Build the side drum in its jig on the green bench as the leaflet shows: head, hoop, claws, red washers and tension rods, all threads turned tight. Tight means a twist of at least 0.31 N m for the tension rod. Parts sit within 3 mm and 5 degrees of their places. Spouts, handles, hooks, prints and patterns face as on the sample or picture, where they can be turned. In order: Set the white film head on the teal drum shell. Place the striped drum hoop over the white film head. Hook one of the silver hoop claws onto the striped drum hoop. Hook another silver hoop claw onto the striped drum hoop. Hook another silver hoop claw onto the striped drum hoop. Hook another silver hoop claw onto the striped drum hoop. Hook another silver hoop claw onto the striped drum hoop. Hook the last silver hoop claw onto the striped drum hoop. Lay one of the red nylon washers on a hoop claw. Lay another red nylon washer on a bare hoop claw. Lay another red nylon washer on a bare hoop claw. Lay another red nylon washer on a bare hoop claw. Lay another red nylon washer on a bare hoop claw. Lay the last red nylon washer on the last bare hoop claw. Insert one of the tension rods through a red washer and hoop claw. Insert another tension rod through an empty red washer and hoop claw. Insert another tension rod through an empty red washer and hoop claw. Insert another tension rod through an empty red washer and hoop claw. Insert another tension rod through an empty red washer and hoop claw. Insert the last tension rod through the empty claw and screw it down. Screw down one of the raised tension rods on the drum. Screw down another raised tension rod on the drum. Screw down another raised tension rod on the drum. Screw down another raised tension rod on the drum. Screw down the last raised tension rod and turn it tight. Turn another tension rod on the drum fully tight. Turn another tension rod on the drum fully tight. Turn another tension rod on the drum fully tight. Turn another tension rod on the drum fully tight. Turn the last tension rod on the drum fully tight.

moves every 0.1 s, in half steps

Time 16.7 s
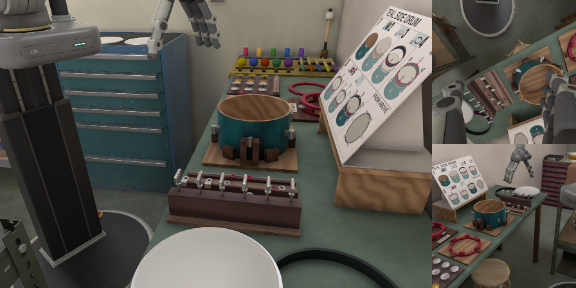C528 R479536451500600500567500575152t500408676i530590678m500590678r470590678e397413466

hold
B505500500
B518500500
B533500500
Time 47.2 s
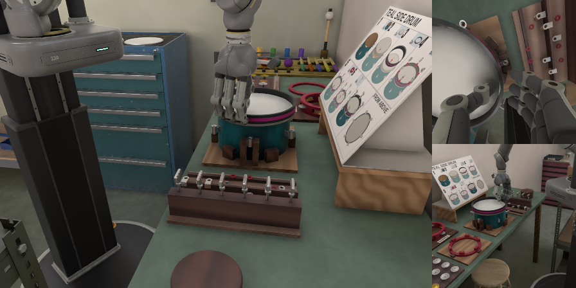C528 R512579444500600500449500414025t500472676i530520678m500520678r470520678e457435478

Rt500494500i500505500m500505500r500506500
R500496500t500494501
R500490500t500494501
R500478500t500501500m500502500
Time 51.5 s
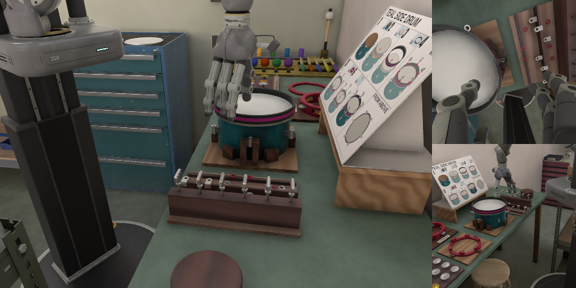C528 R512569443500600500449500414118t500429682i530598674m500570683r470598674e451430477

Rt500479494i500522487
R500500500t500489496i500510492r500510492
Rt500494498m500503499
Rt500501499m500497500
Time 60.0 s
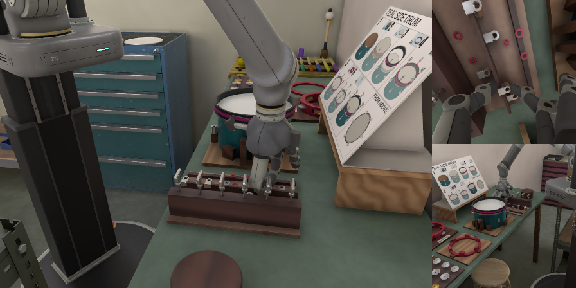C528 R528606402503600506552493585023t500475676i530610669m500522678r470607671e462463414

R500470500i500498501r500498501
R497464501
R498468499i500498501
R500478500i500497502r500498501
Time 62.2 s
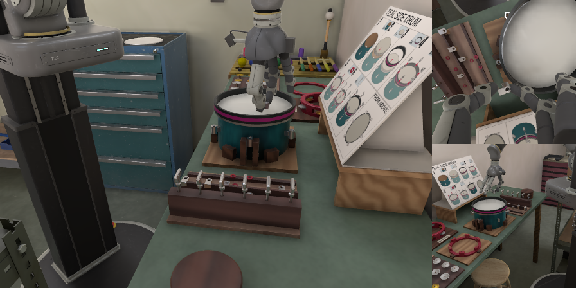C528 R529567440504600505553494585023t500476676i530605672m500522678r470601674e452433438

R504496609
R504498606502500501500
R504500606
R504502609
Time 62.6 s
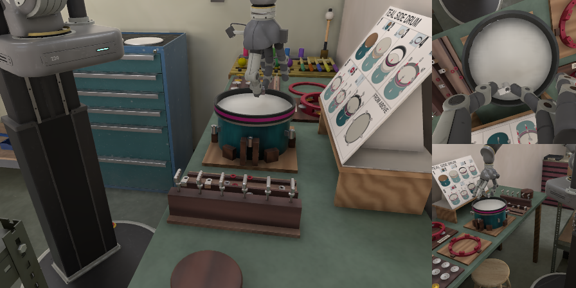C528 R530567465503600506553494585023t500476676i530605672m500522678r470601674e454433449

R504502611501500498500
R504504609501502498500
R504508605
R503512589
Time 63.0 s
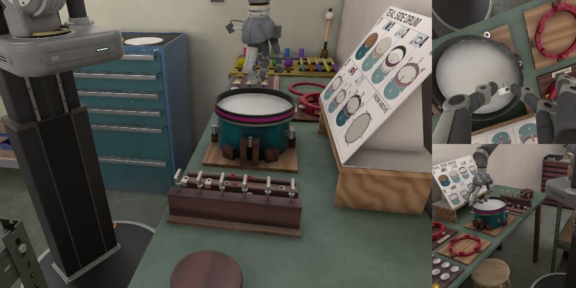C528 R531567486504600506554493584023t500476676i530605672m500522678r470601674e457434461

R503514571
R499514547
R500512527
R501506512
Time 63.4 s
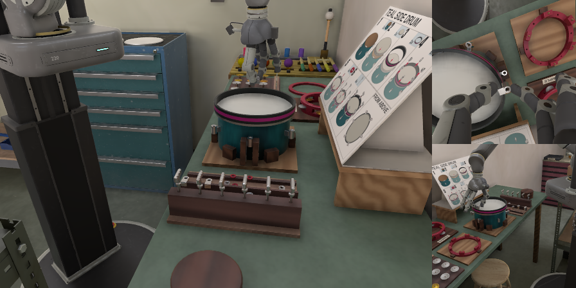C528 R531571501504600506554493584023t500476676i530605672m500522678r470601674e460437467

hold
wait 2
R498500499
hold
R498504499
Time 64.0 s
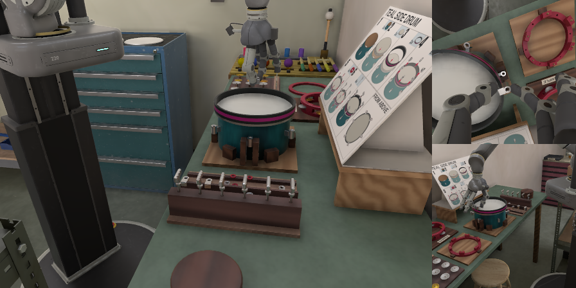C528 R531571501504600506554493584023t500476676i530605672m500522678r470601674e460437467

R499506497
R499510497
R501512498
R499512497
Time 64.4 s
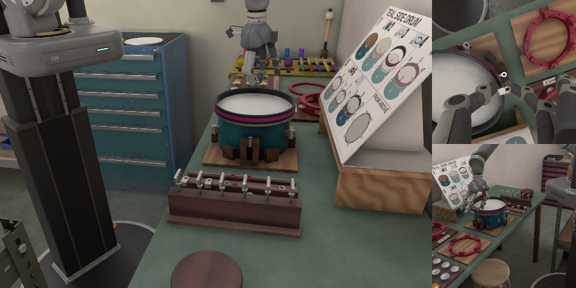C528 R531573501504600506554493584023t500476676i530605672m500522678r470601674e461438467

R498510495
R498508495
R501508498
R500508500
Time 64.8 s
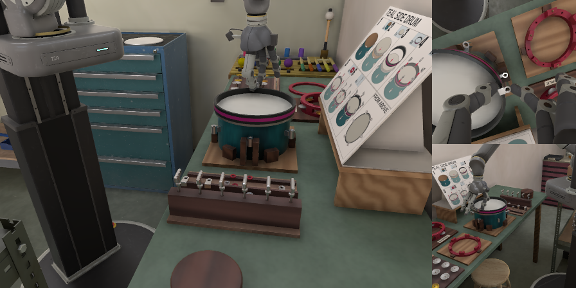C528 R531575500504600506554493584023t500476676i530605672m500522678r470601674e462439467

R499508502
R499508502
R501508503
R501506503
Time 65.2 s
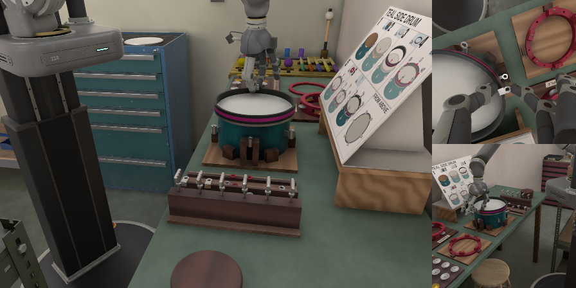C528 R531578500504600506554493584023t500476676i530605672m500522678r470601674e463440467

Rt500504499m500494498
Rt500501500m500498500
Rt500499500m500501500
R500500500t500498500m500502500
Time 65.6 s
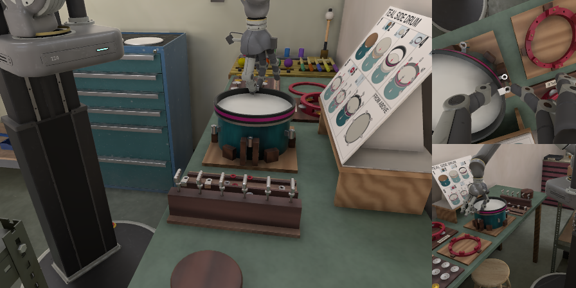C528 R531578501504600506554493584025t500475676i530605672m500523678r470601674e463441467

Rt500496500m500503500
Rt500496500m500504500
Rm500503500
Rt500497500
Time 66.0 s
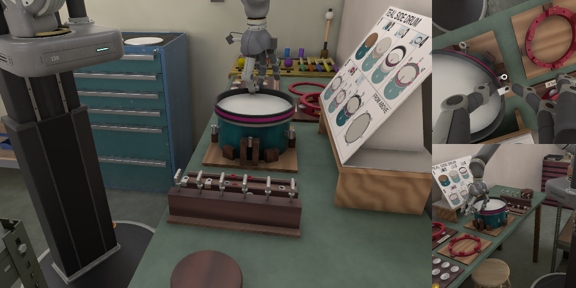C528 R531578501504600506554493584031t500472676i530605672m500526678r470601674e463441467

hold
Rt500498500
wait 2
R500494500
R498486499
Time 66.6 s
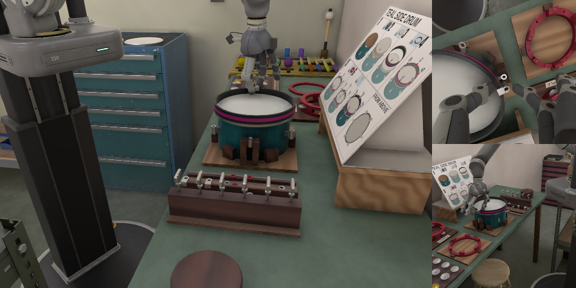C528 R531577501504600506554493584034t500470676i530605672m500527678r470601674e463440467

R495476491i500508495r500510494
R492468480500496500500t500501500i500512491r500516490
R485464463500492500500i500514489r500516489
R477466442500488500500i500510492r500514490
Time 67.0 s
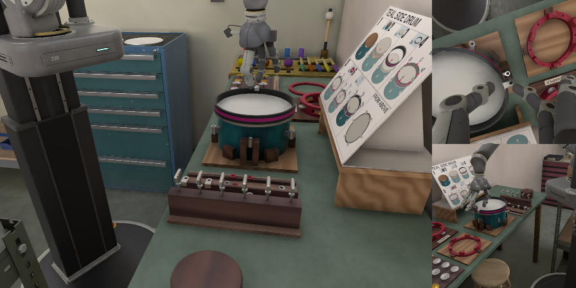C528 R529571496504600506551493586034t500470676i530613666m500527678r470614665e459436464

R469476422500482500500r500509492
R463488408499478502500i500508493r500506495
R462494401499478502500i500505496r500503497
R462498401501478503500i500504496
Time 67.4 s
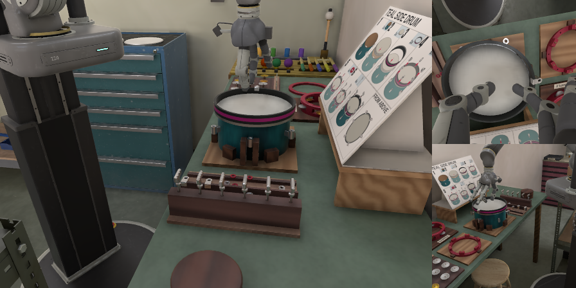C528 R522567477503600506537493593033t500470676i530621660m500527678r470623658e451430452

R460500400501478503500r500501499
R459500397500478500500i500502498
R459502397500478500500
R458506399499478502500e472494457
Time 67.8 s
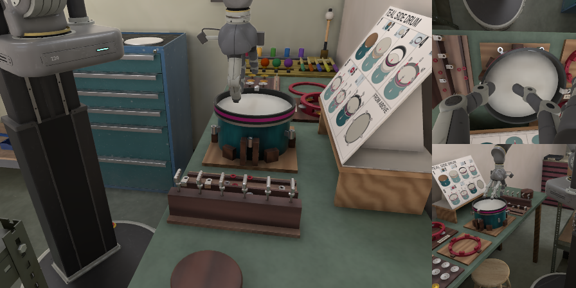C528 R512568454502600507520492598033t500470676i530625657m500527678r470624657e444427439

R459512397499478502500
R461516398500478500500
R461522403500478500500
R462528405497478501500
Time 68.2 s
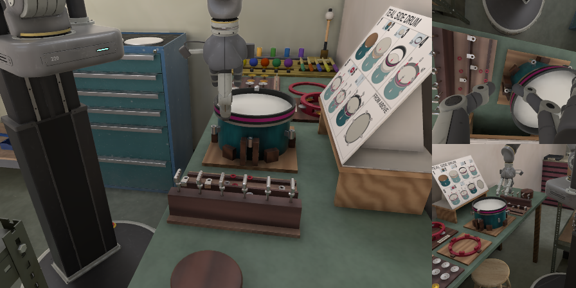C528 R503571432501600508503492600033t500470676i530625657m500527678r470624657e438428428

R466540414497480501500
R471552423500484500500
R474568434500486500500
R479578447498488499500
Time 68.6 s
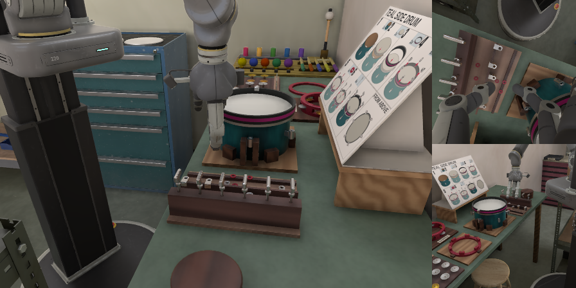C528 R497583414499600508489492599033t500470676i530625657m500527678r470624657e439435416

R485576466498492499500
R491566478
R494548486498498499500
R495530491
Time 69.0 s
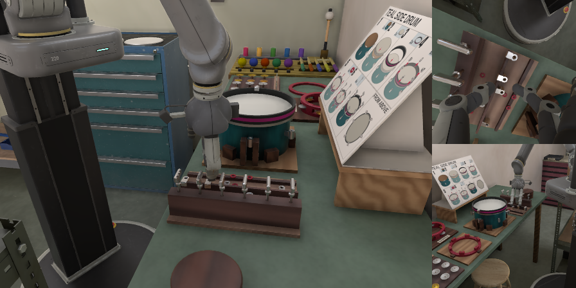C528 R494598408499600507484493599033t500470676i530625657m500527678r470624657e444444409

R496514498500498500500
R500502500
hold
hold
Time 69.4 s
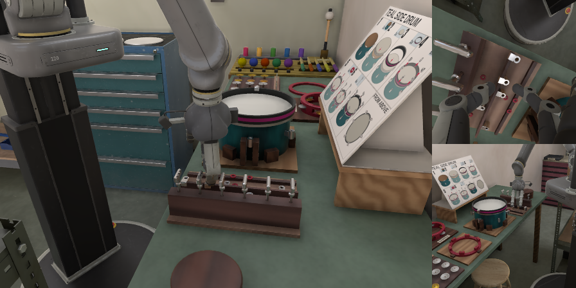C528 R494599408499600507483493598033t500470676i530625657m500527678r470624657e445445409

R500504500
R500510500
R502518501
R502522501
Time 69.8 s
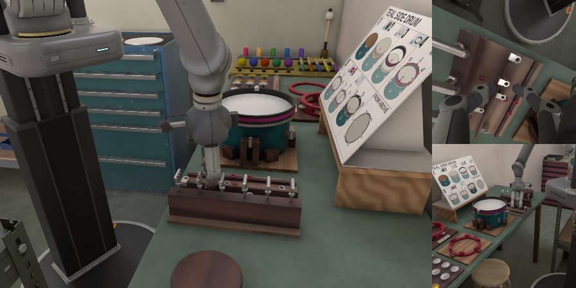C528 R494602408499600507483493598033t500470676i530625657m500527678r470624657e446447408

R500524500
R498522499
R498516499
R500510500
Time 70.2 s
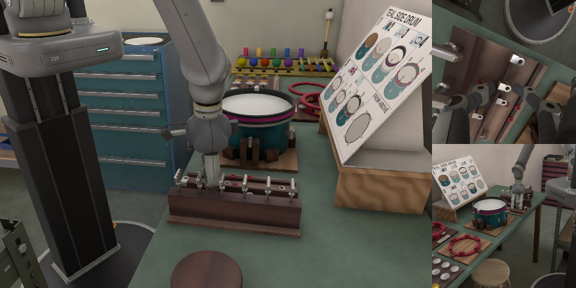C528 R494606408499600507484493598033t500470676i530625657m500527678r470624657e448450407

hold
hold
Rt500504500m500495500
Rt500505500
Rt500505500m500495500
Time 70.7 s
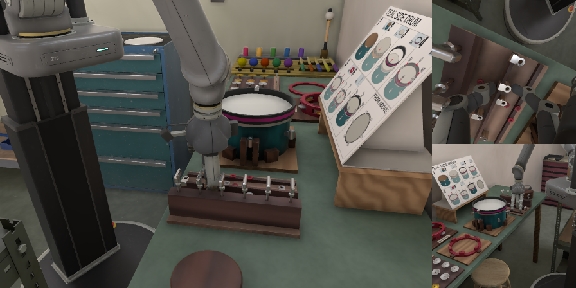C528 R494607408499600507483493598028t500473676i530625657m500524678r470624657e448451407

Rt500505500m500495500
Rt500501500m500498500
Rt500503499i500497503m500494498r500497503
Rt500504498i500493506m500492496r500493506
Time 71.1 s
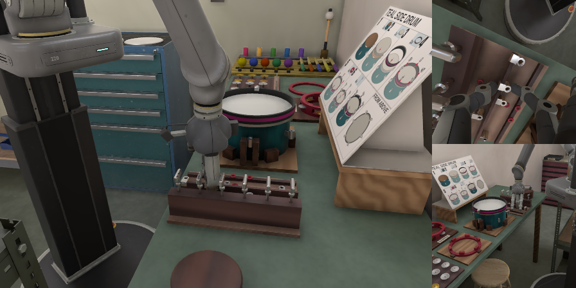C528 R494607408499600507483493598024t500475676i530625657m500522679r470624657e448451407

Rt500506498i500493506m500491497r500493506
Ri500492506r500492506
Ri500492506r500492506
Ri500492506r500492506
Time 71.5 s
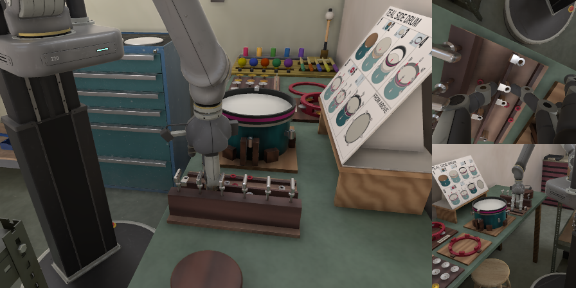C528 R494607408499600507483493598023t500475676i530615665m500521678r470615665e448451407

Ri500492505r500492505
R500498500i500493505r500492505
R500492500
R500484500i500495503r500493504
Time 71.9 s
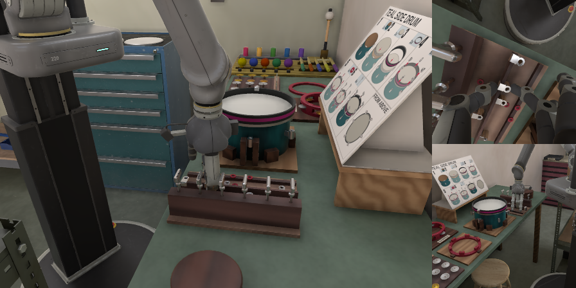C528 R494607408499600507483493598023t500475676i530607670m500521678r470606671e448450407

R500472500i500499500
R500462500
R500468500i500499500
R500478500i500496502
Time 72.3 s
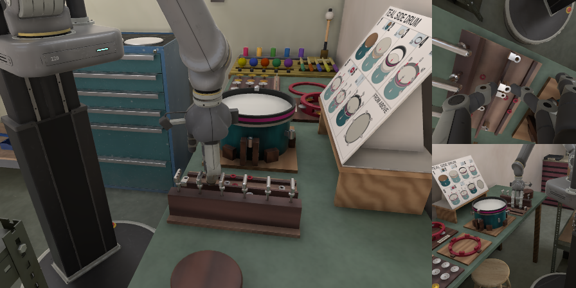C528 R494600408499600507483493598023t500475676i530605671m500521678r470601674e445445409

R500490500
hold
hold
R501490503500502500500
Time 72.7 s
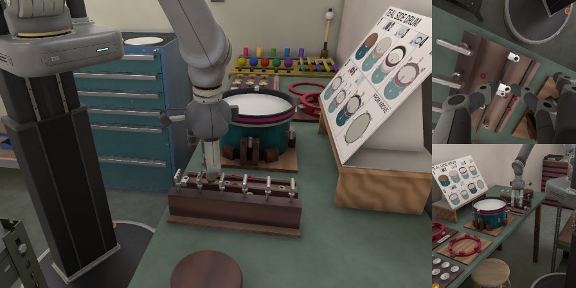C528 R494598408499600507483493598023t500475676i530601673m500521678r470601674e444445409

R504476506
R508456511500504500500
R513438515499506502500
R520422523500510500500
